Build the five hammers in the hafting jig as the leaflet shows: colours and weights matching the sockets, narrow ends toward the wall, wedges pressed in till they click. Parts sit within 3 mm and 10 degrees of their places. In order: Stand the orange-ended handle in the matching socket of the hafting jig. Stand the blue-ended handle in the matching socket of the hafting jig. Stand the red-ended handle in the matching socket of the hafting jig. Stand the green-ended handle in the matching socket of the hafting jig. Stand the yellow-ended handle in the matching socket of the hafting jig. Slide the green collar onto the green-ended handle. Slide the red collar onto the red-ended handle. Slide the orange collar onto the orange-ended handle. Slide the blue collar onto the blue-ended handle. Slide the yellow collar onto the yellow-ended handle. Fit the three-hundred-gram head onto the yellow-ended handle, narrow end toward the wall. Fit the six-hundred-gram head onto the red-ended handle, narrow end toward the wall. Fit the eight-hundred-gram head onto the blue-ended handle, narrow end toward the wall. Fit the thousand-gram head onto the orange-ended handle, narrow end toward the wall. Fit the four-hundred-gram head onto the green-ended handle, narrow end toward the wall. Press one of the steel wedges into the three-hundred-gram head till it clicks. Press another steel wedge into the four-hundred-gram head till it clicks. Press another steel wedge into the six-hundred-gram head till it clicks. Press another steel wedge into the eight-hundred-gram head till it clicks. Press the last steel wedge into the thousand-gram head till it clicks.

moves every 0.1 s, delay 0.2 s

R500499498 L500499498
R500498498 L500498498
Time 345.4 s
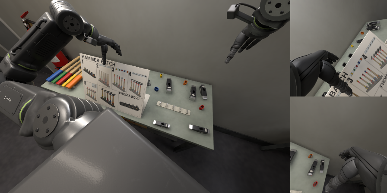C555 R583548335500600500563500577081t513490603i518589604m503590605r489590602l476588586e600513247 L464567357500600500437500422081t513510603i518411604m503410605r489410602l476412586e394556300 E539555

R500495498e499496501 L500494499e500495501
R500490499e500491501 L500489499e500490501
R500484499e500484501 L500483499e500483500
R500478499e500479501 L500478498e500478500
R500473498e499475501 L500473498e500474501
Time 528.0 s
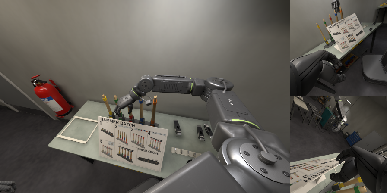C544 R478602326484599497408484464039t513514605i520565606m505565606r492534555l482533549e577563327 L372628250531592477449496414023t513479605i520442605m505443605r492466555l482467549e381554186 E475544

R555524462499480504500
R555525463500481504500
R554528464501481503500
R554530465502481502500
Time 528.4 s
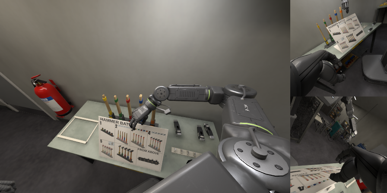C544 R496609313479597492420478444039t513514605i520565606m505565606r492534555l482533549e593564318 L372628250531592477449496414023t513479605i520442605m505443605r492466555l482467549e380554186 E475544

R553532465502481501500
R553534466503482500500
R552535467503483500500
R551537469504483499500
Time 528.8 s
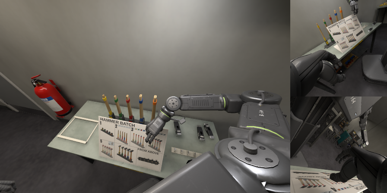C544 R514620301478597490435478427039t513514605i520565606m505565606r492534555l482533549e605563308 L372628250531592477449496414023t513479605i520442605m505443605r492466555l482467549e380554187 E475544

R550539469504484498500
R548542470505484497500
R547544471505485496500
R545546473506486495500
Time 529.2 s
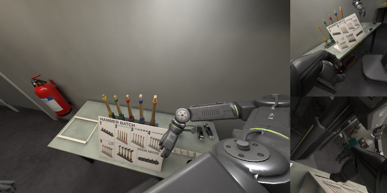C544 R531633290481598490450482415039t513514605i520565606m505565606r492534555l482533549e611560300 L372628250531592477449496414023t513479605i520442605m505443605r492466555l482467549e380554187 E475544

R544548474506487494500
R541550475506487494500
R538551476505488493500
R534552478505488492500
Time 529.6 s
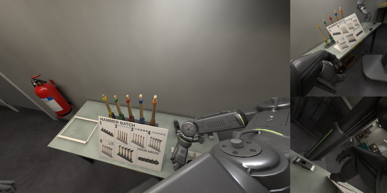C544 R546649281487599494464490407039t513514605i520565606m505565606r492534555l482533549e614561296 L372628250531592477449496414023t513479605i520442605m505443605r492466555l482467549e380554187 E475544

R530551480505489492500e489524508
R522544485504489494500e487525508
R514533491503491495500
R507519495501494497500
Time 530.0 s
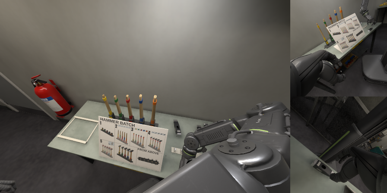C544 R558667274496600499476498403039t513514605i520565606m505565606r492534555l482533549e611568297 L371628250531593477449496414023t513479605i520442605m505443605r492466555l482467549e380554187 E475544

hold
hold
R501500499
hold
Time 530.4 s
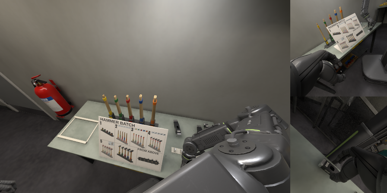C544 R560674272500600500483500401039t513514605i520565606m505565606r492534555l482533549e608574299 L372628250531592477449496414023t513479605i520442605m505443605r492466555l482467549e380554187 E475544

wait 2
R501510498
R501520497t500504499i500496499m500496499l500499501
R501526496t500506499i500494499m500494499
R501523498i500494500m500494500
R501515498t500504500i500496500m500495500
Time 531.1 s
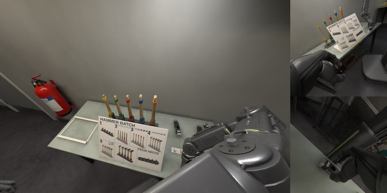C544 R561677272500600500483500401037t513515605i520564606m505564606r492534555l482533550e607576299 L372628250531592477449496414023t513479605i520442605m505443605r492466555l482467549e380554187 E475544

Rt500503500i500496500m500495500
Rt500503500i500495500m500495500
Rt499503500m500495500
Rt499499500i500495500m500495500
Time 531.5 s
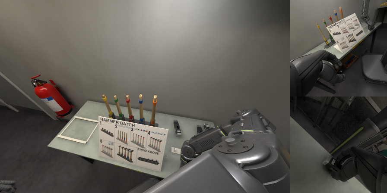C544 R561683271500600500483500401024t513520604i520557605m505557605r492534555l482532550e605580300 L372628250531592477449496414023t513479605i520442605m505443605r492466555l482467549e380554187 E475544

Rt500503499i500499499m500498499
Rt501511497i499496498m499496497r500500498l501501498
Rt502519495i499494498m499494497
Ri499493498m500492497r500500497l501500498
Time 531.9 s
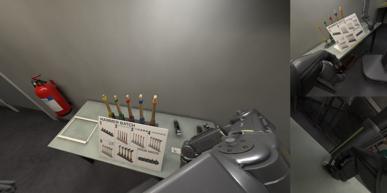C544 R561683271500600500483500401021t513520604i520553605m506553606r492534555l482532550e605580300 L372628250531592477449496414023t513479605i520442605m505443605r492466555l482467549e380554187 E475544

R500498499i499492498m500492497l500500498
R500488499r500500498
R499476500r500500498l500500498
R493459503499502500500r500500498l501501498
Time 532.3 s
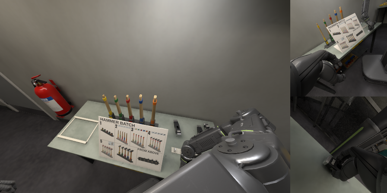C544 R561683271500600500483500401019t513522604i520554605m505554605r492534553l482533548e605580300 L372628250531592477449496414023t513479605i520442605m505443605r492466555l482467549e380554187 E475544

R485448506498504501500
R474439509497505502500r500500498l500501498
R466438513496506503500
R459439517496507503500
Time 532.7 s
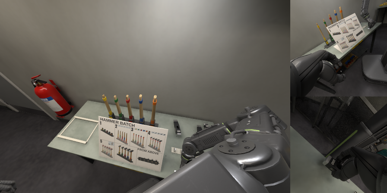C544 R558672272500600499481499402019t513522604i520554605m505554605r492534550l483534545e608573299 L372628250531592477449496414023t513479605i520442605m505443605r492466555l482467549e380554187 E475544

R456443520495508502500r500501499l500501499
R453446523496509502500
R451449525496510501500
R449451527497512501500
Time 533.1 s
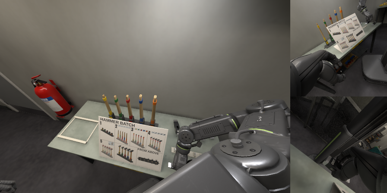C544 R547653277497600496475495403019t513522604i520554605m505554605r492534549l482534544e610566299 L372628250531592477449496414023t513479605i520442605m505443605r492466555l482467549e380554187 E475544

R448452528497513501500t501517495r500501499e479502524
R448454530498515501500
R447456532499516500500
R447459534499517499500
